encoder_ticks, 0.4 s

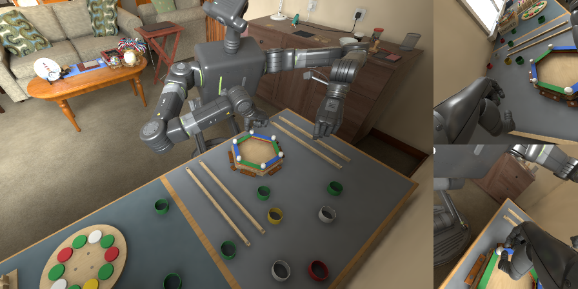R joints 93 31 -68 122 101 -74 -20, 349 7 62, 0 0 -100, -34 94 0, 2, tips 18 33 107, 19 56 108, 7 43 74, -10 40 66, -21 39 59. L joints 123 56 -91 112 96 -62 13, 523 163 131, 0 0 -100, -71 71 0, 17, tips 17 -25 107, 17 -70 108, 6 -44 74, -10 -40 66, -21 -39 60. Torso joints 119. Base. Camera 940 -333 637, -68 20 -70, 31 95 -3
3102,2395,1275,3440,3197,1207,1815,2,18,33,107,19,56,108,7,43,74,-10,40,66,-21,39,59,3446,2687,1009,3320,3140,1341,2196,17,17,-25,107,17,-70,108,6,-44,74,-10,-40,66,-21,-39,60,119,0,0,2048

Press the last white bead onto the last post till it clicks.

3092,2396,1269,3443,3185,1214,1813,0,18,38,107,19,51,108,7,44,73,-10,40,65,-22,39,59,3442,2705,1016,3308,3154,1331,2162,18,17,-25,107,17,-70,107,6,-44,74,-10,-40,66,-22,-39,60,119,0,0,2048
